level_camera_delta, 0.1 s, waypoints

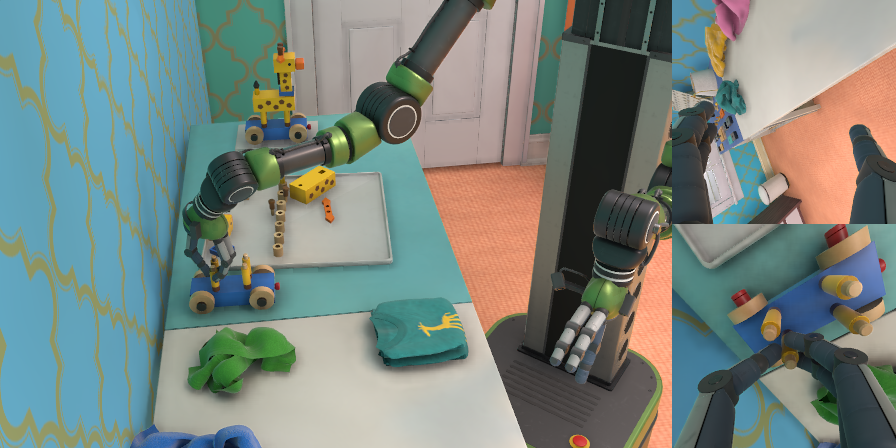R -283 946 1243, -1 100 -4, 93 0 -36, 5, tips 0 -10 145, 12 9 146, -12 15 146. L 328 851 854, -45 66 -59, 40 75 53, 126, tips 0 75 145, 12 -74 147, -12 -74 147. Base. Camera 1029, -2 56 83, 100 4 0

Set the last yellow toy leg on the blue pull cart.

R500498500500500499502t500499500i500502500m500501500 L501500500 B500500500
